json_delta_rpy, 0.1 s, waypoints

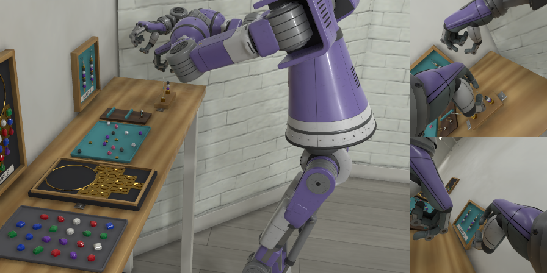R 614 -134 156, 26 62 -74, 30 68 67, 8, tips 17 31 106, 18 64 108, 6 43 74, -10 40 66. L 493 -127 93, 1 0 -100, -100 -4 -1, 8, tips 18 -31 106, 18 -64 108, 7 -43 73, -10 -40 66. Base. Camera -265 1495 729, 32 -84 -44, -93 -37 4

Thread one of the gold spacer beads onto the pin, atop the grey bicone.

{"right": {"position": {"x": 0.2, "y": 0.8, "z": 0.2}, "rotation": {"roll": 0.0, "pitch": 0.1, "yaw": 0.0}, "thumb": {"thumb_x": 0.0, "thumb_y": -0.8, "thumb_z": -0.3}, "index": {"index_x": 0.0, "index_y": -0.1, "index_z": 0.0}, "middle": {"middle_x": 0.0, "middle_y": 0.1, "middle_z": 0.2}, "ring": {"ring_x": 0.0, "ring_y": -0.2, "ring_z": 0.6}}, "left": {"position": {"x": 7.4, "y": 35.3, "z": 40.0}, "rotation": {"roll": 0.1, "pitch": 0.1, "yaw": 0.0}, "thumb": {"thumb_x": 0.0, "thumb_y": -0.1, "thumb_z": 0.0}, "index": {"index_x": 0.2, "index_y": -0.2, "index_z": -0.1}, "middle": {"middle_x": 0.0, "middle_y": 0.0, "middle_z": -0.3}, "ring": {"ring_x": 0.0, "ring_y": 0.1, "ring_z": -0.5}}, "base": {"forward": -0.1, "left": -0.4, "turn_left": 0.0}}
